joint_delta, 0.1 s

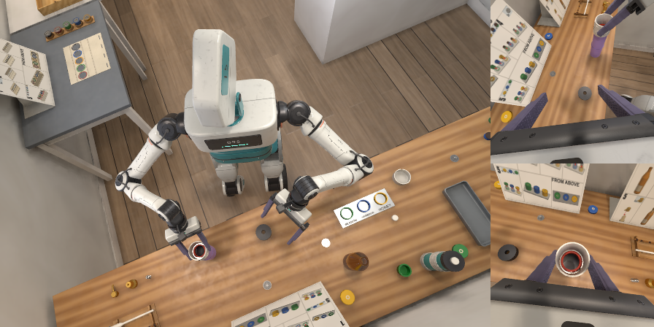R joints 48 50 -41 123 -125 88 33, 508 -196 188, 52 19 -83, 36 -93 1, 71. L joints 57 45 -36 126 -103 95 15, 444 127 260, 35 -41 -85, -77 -64 0, 128. Torso joints 368. Base. Camera 584 133 1389, -34 -9 -94, 6 99 -12

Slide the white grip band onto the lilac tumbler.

R466506488498470464498490 B500500500
